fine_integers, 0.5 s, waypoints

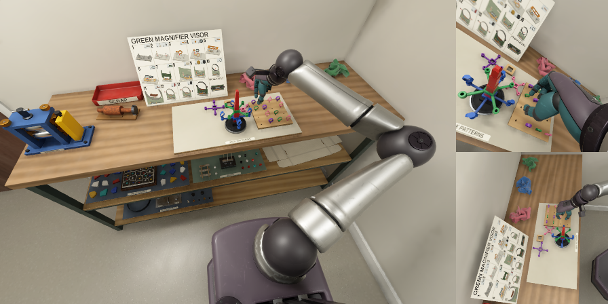R 610 -60 146, 0 8 -100, 100 6 0, 13, tips 15 26 124, 15 66 126, 7 43 74, -10 41 66, -21 39 60. Base. Camera 14 142 642, 57 -8 -82, -13 -99 0
61009,-6015,14569,-21100,-22473,-866,1318,1538,2640,12410,1512,6582,12563,668,4335,7388,-969,4075,6561,-2107,3938,5954,0,0,0

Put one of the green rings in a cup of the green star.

62878,-15495,7557,-23263,-24884,4691,902,1540,2967,12409,1516,6404,12564,663,4345,7409,-974,4072,6567,-2081,3942,5964,-6,1,0
